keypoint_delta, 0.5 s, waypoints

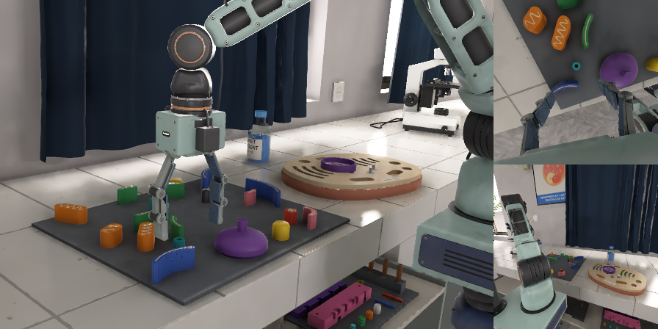R -78 310 795, 1 100 0, 72 -1 70, 100. Base. Camera 400, 1 25 97, 100 -5 0

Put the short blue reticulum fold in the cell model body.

R481521470507499490491501504 B500500500
